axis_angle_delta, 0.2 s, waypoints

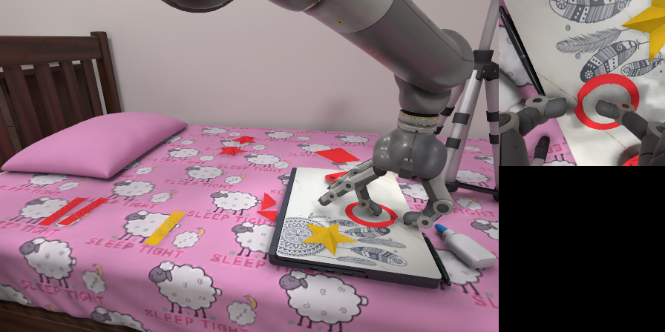R 807 -81 611, -2 5 -100, -46 89 5, 36, tips 0 -31 158, 30 124 157, 0 29 160, -30 124 157. Camera 326 -361 930, 47 79 -39, 86 -52 -2

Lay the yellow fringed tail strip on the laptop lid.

position: 0.0 0.0 1.3; gripper: 3.6; thumb: 0.0 0.1 0.0; index: 0.0 -0.1 0.0; middle: 0.0 -0.1 0.0; ring: 0.0 0.0 0.1
